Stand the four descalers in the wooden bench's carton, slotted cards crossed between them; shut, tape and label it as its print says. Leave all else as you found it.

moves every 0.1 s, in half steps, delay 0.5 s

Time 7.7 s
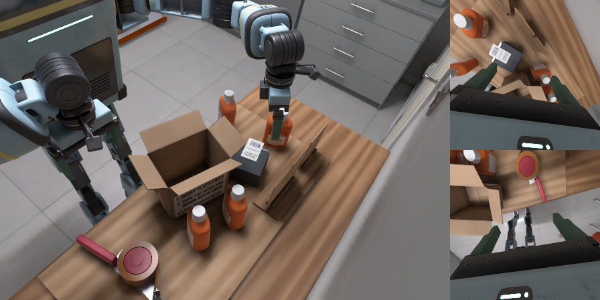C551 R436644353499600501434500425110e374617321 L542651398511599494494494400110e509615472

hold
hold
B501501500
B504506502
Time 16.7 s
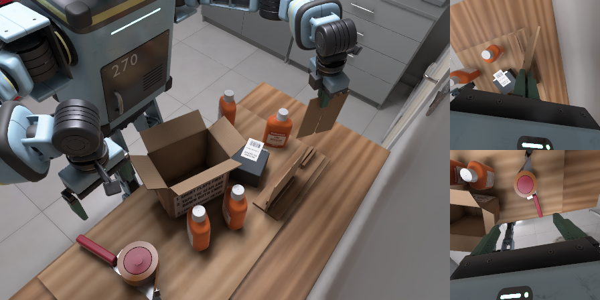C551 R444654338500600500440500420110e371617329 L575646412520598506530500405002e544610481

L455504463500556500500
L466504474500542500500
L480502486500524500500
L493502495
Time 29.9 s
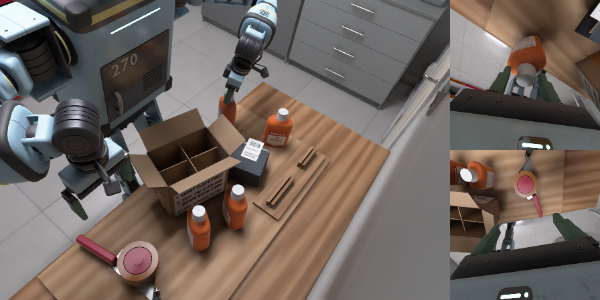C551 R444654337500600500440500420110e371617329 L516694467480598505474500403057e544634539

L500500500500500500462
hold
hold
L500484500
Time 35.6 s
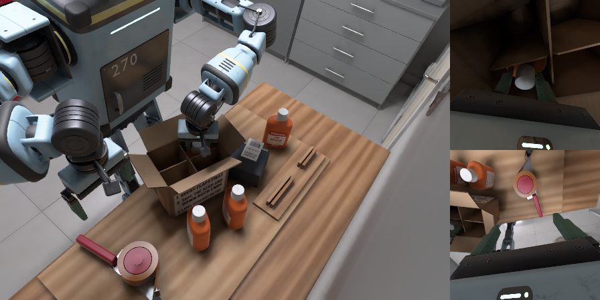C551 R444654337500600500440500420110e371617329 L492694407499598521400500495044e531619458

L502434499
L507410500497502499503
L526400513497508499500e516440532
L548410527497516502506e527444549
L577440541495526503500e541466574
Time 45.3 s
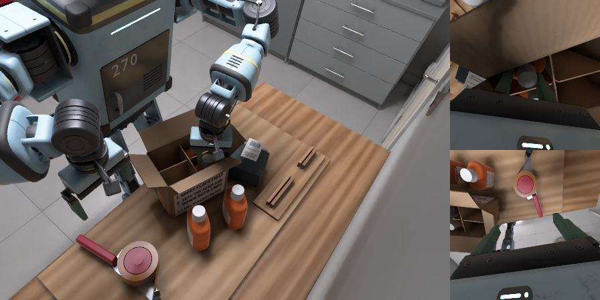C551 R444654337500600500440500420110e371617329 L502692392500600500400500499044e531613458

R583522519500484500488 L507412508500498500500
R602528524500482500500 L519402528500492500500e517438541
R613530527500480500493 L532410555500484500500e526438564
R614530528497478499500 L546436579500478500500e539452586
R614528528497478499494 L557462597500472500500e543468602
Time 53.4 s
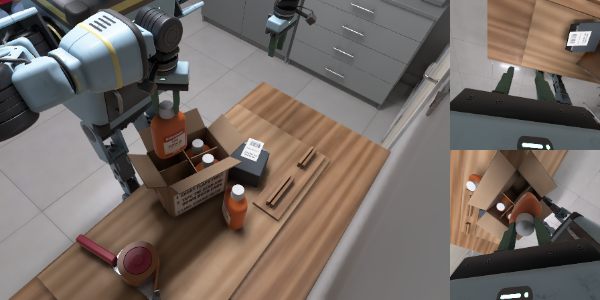C551 R471642391501600500400501498036e417588337 L552654482500600500440500420044e534605557

R500566500e513528495
R500580500e515534494
R500590500e519544493
R500594500e520550495
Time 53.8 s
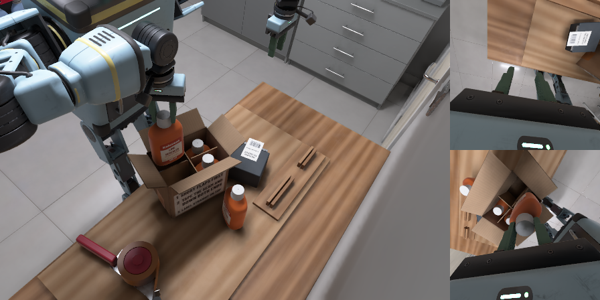C551 R469650390501600500400501502036e416591335 L552654482500600500440500420044e534605557

R500596500e520552498
R500590500e518550499
R498570501e514540501
R498548501e510528501
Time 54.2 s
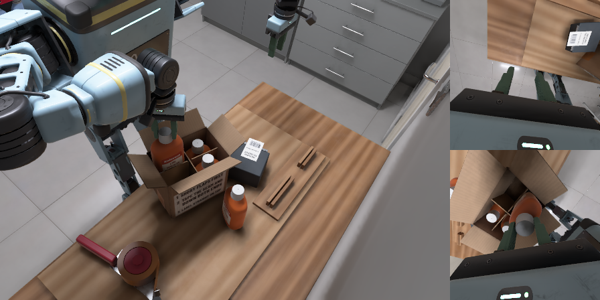C551 R469667390501600500400501502036e419598334 L552654482500600500440500420044e535605557

R500526500e505514501
R499516498
R500508500
R497512499500500500510
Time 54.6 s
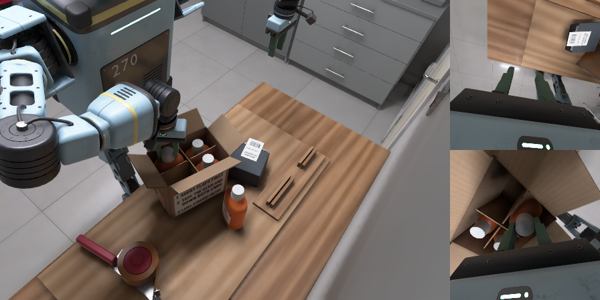C551 R469687390501600500400501502036e423610333 L552654482500600500440500420044e534605557

R497512499500500500508
hold
hold
hold
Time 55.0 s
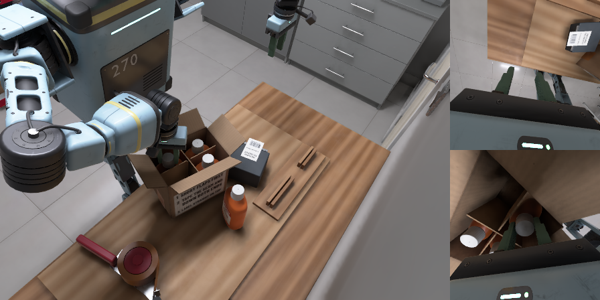C551 R469692391500600500400500502036e424614333 L552654482500600500440500420044e535605557

hold
hold
R500484500
R500466500
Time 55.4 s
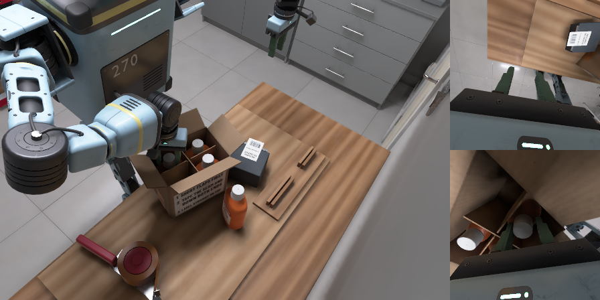C551 R469694390500600500400500502044e425615333 L552654482500600500440500420044e535605557

R500438500
R503414498500496500505
R523404489500484500500
R545410478500468500510e496450509
R566442471501452502500
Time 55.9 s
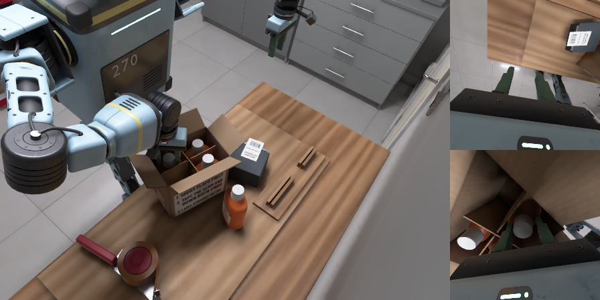C551 R469693391500600500400500502044e425614333 L552654482500600500440500420044e535605557

R578474463501442502506
R583496460498440501500
R585498459497438499507
R583500460500438500500
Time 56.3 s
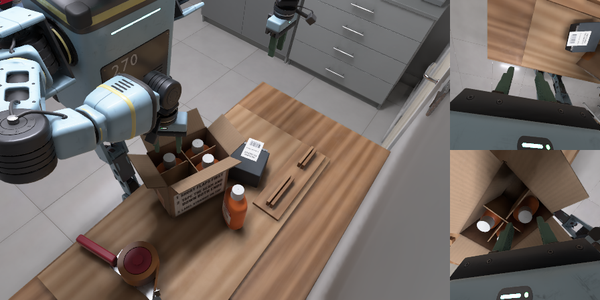C551 R470678390501600500400501499049e422605333 L552654482500600500440500420044e535605557

R583500460500438500506
R583500460499438498500e548508527
R583500460497438499506
R578502463497442499500
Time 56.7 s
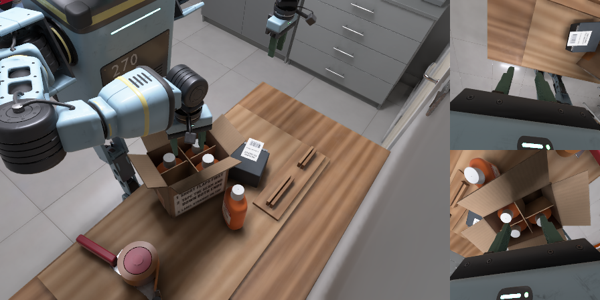C551 R484668383500600501407500463061e427603336 L552654482500600500440500420044e535605557

R570506469499448498500
R545516478499466498500
R520524491498484501500
R505518497
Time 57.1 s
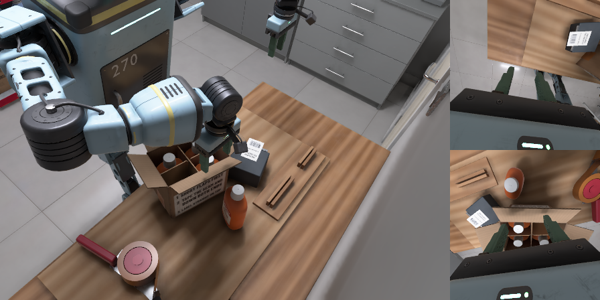C551 R505668373500600501438501422074e436606341 L552654482500600500440500420044e535605557

R502506499499500498500
hold
hold
R499516498500498500482
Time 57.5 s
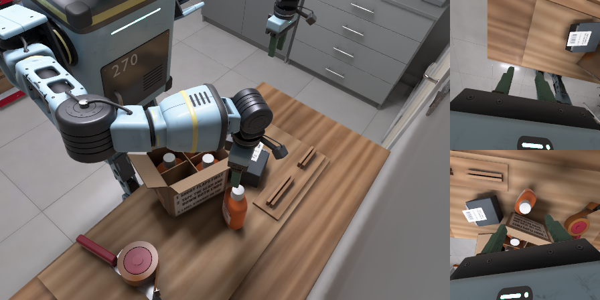C551 R519669367500600501468501405080e445610347 L552654482500600500440500420044e535605557

R499534498500496500472
R500552500
R502562499500498500485
R502570499
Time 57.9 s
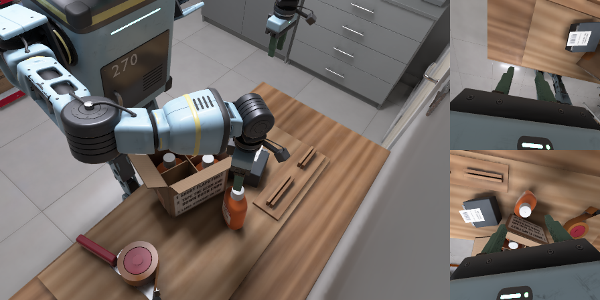C551 R520672366500600500471500404080e446611348 L552654482500600500440500420044e535605557

R500568500
R500556500
R501540502
R501520502
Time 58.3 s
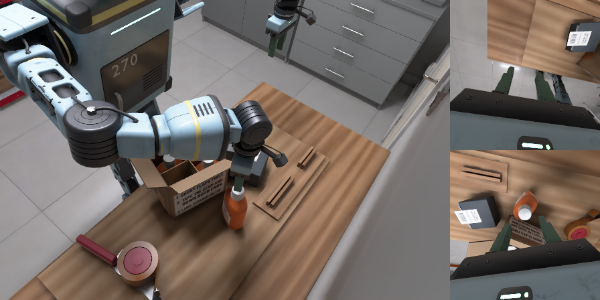C551 R520677366500600500473500404057e447614347 L552654482500600500440500420044e535605557

R500506500
hold
R499500498500500500460
R500500500500500500460
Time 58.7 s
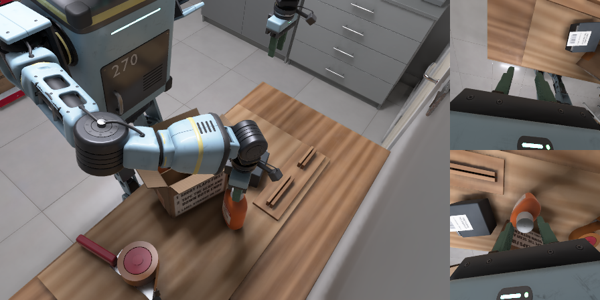C551 R520692366500600500474500404049e448622348 L552654482500600500440500420044e535605557

R500500500500500500460
R500500500500500500464
hold
hold
hold
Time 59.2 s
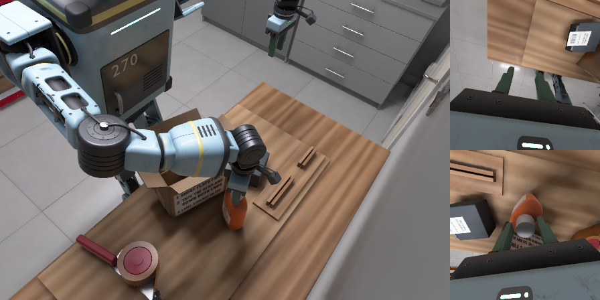C551 R520695366500600500474500404049e448623348 L552654482500600500440500420044e534605557

hold
R502484499
R507464496
R518430487
R522402482
R519384484
R511376491e502434511
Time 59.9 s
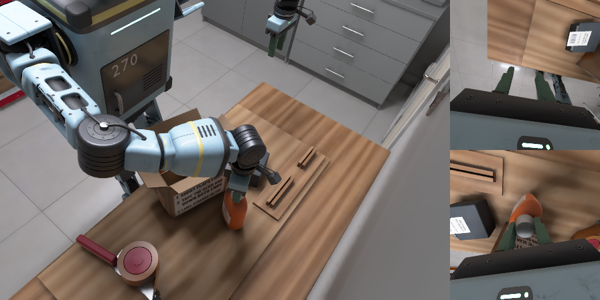C551 R520695366500600500474500404036e448623348 L552654482500600500440500420044e535605557

R505374497
R500372500
R498374501
R494376501500504500500
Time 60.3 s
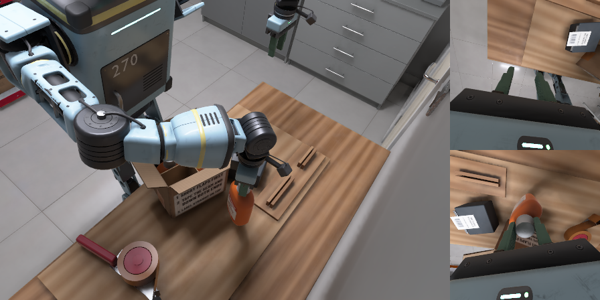C551 R524679363500600500474500404036e449617349 L552654482500600500440500420044e534605557

R476386510500520500500
R454406516499538498500
R434442518499552498500e445458470
R423476522502560499500e435472459
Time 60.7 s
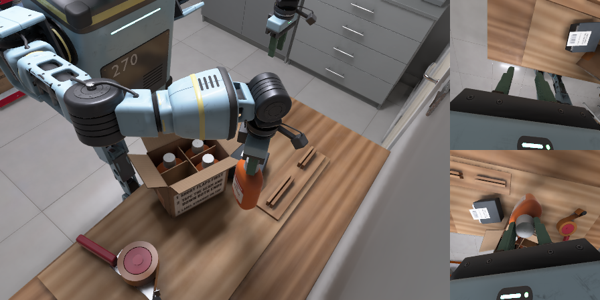C551 R524652362500600500474500403036e449604352 L552654482500600500440500420044e534605557

R419496524502564499500e435482459
R419498524500566500500e433482465
R417500525501566502500e436482470
R418500527503566501500e436484475
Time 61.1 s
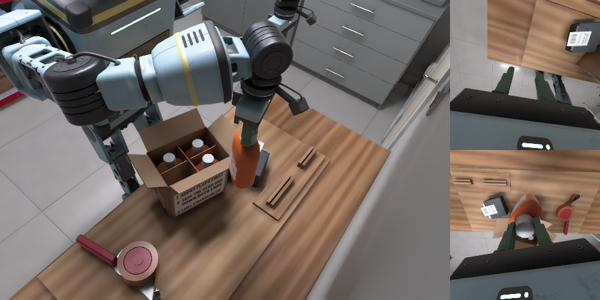C551 R518629364500600500455500411036e445592353 L552654482500600500440500420044e534605557

R417502525502566499500e436486477
R421510523500562500500e438486481
R435542520501552502500e454504481
R454564516500540500500e467516480
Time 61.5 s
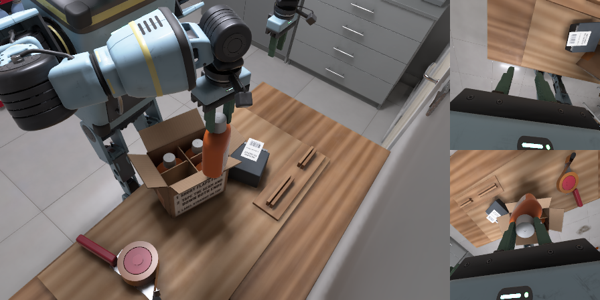C551 R500628370500600500419500442036e431586345 L552654482500600500440500420044e534605557

R475560508500522500500e483516487
R489544502
R498514501
R501504502
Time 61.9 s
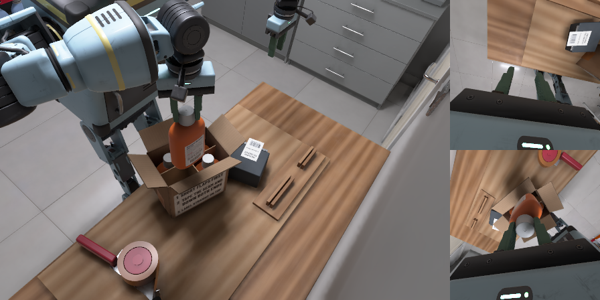C551 R485629374500600500402500480036e418583340 L552654482500600500440500420044e534605557

hold
hold
R500512500500502500500
R500530500
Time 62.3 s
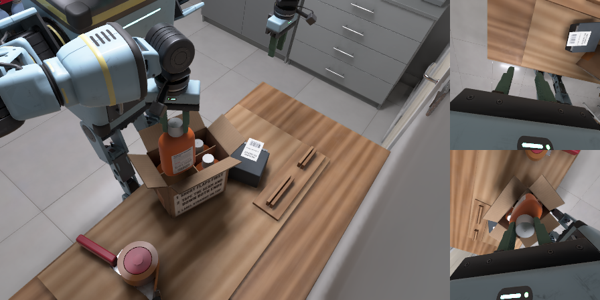C551 R478641376500600500400500499036e413587336 L552654482500600500440500420044e534605557

R500544500500502500500
R500550500500502500500
R500560500
R500570500e509528492
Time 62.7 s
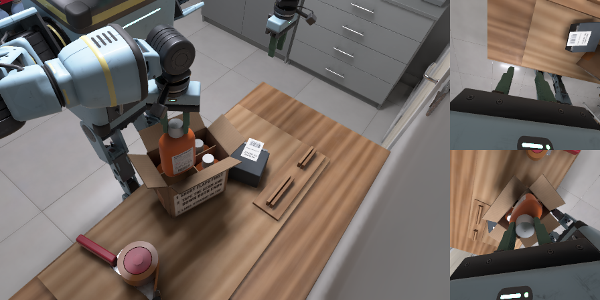C551 R478643377500600500400500499036e413587336 L552654482500600500440500420044e534605557

R500588500e514538492
R500602500e517546493
R500608500e519550493
R500606500e521550497
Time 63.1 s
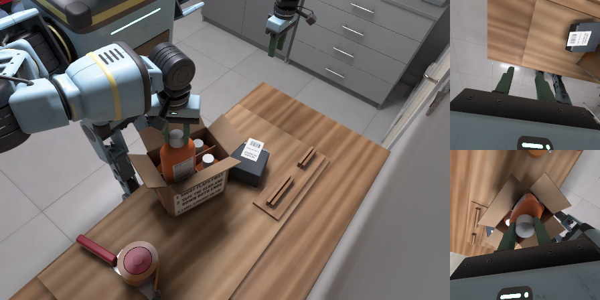C551 R478653377500600500400500500036e415591335 L552654482500600500440500420044e535605557

R498588501e520544498
R500560500e512530500
R500538500e507522500
R500522500e504512500
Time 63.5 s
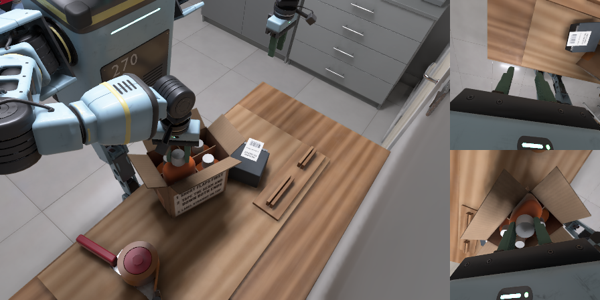C551 R478674377500600500400500501036e418600333 L552654482500600500440500420044e534605557

R498510501e503506501
R498510501500500500510e499504498
R497510499502500499508
hold
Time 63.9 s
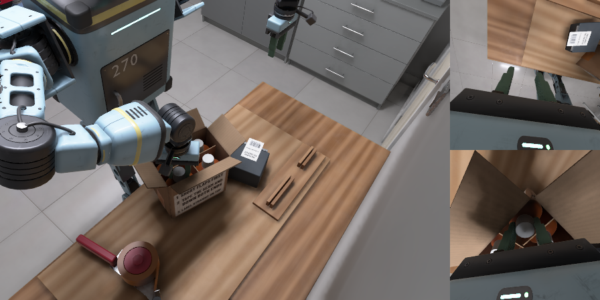C551 R478692377500600500400500501036e422610332 L552654482500600500440500420044e535605557

hold
hold
hold
hold
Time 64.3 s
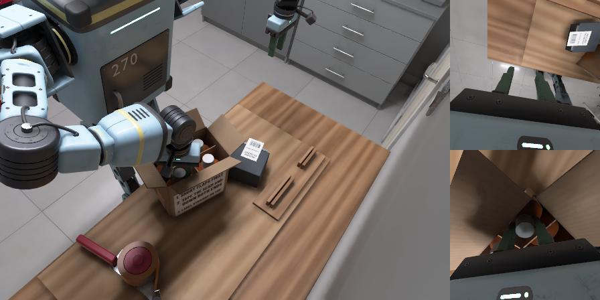C551 R478693377499600500400499501045e423611333 L552654482500600500440500420044e534605557

R500486500 L498502485495506499497
R500466500 L494506466489516497500
R500438500 L489510434482530497495
R498416501 L485514407474544495488
R498404501e483448503 L482516390468552493500
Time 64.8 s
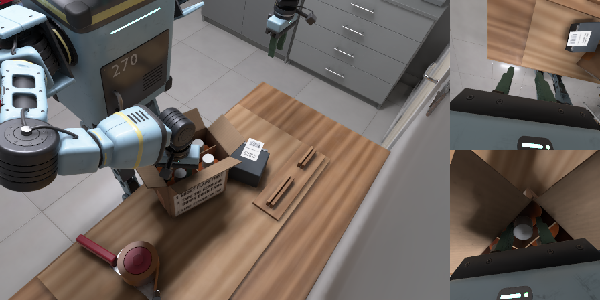C551 R478694377500600500400500501044e422612333 L552654482500600500440500420044e534605557

R500408500e485448506 L479516385465556492493e522496455
R500430500 L479516380464558493500e524496449
R500454500 L478514379463558492493
R500484500 L476516380463558492500
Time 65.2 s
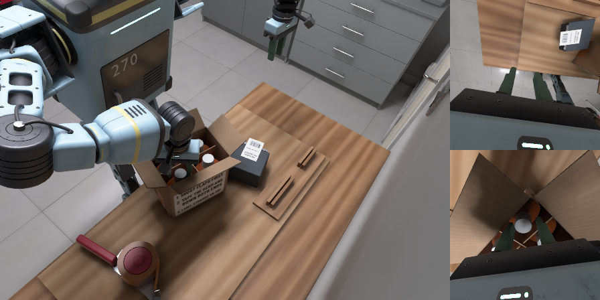C551 R478687377500600500400500501044e421608332 L551655474501600492431495428036e536605554

R502496499 L477514381464558493494
L477514381464556493500
L476514384463556492491e521536425
L476514391464554493500e517542423
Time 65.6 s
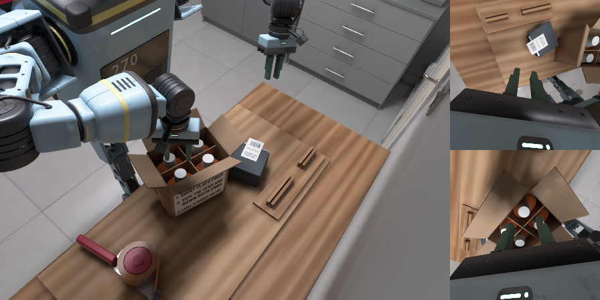C551 R478668377501600500400501500044e417598333 L547658450498595468408486464022e541604544

L480512403468548493500e512548426
L485510427476534495500e506542443
L491504457485522497500e502526464
L496502481492510498500
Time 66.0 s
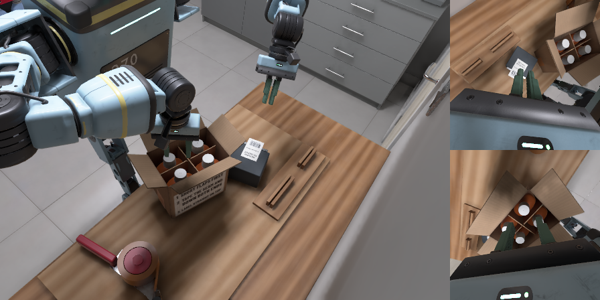C551 R478666377500600500400500501044e417597334 L542662424484584448401487510009e547609529

hold
hold
L500500500
hold
